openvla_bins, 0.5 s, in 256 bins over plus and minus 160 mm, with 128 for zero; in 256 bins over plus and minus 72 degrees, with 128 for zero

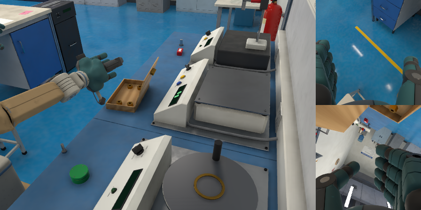R -185 -165 995, 42 -42 81, -82 21 53, 34, tips 0 -34 181, 43 26 184, 14 26 184, -14 26 184, -43 26 184. L -835 -347 1289, 62 31 72, 50 56 -66, 156, tips 0 97 180, 43 -93 183, 14 -93 183, -14 -93 183, -43 -93 183. Camera 1426, -2 -81 -58

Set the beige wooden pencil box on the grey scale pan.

140 124 138 161 142 175 35 128 133 128 128 127 127 128 127 127 128 127 127 128 127 127 128 128 128 128 128 128 255 128 128 128 128 128 128 128 128 128 128 128 128 128 128 128
